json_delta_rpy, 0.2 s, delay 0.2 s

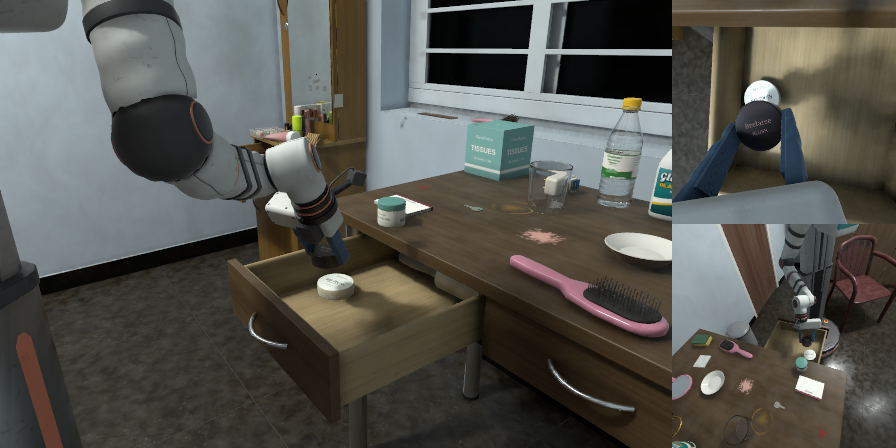R 320 -343 729, 44 -21 -87, -41 -91 1, 58. Camera -427 -505 1079, 91 20 -36, 21 -98 -2

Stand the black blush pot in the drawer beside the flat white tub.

{"arm": {"position": {"x": 0.1, "y": 12.1, "z": -25.5}, "rotation": {"roll": 0.1, "pitch": 0.0, "yaw": 0.9}, "grip": 0.49}}
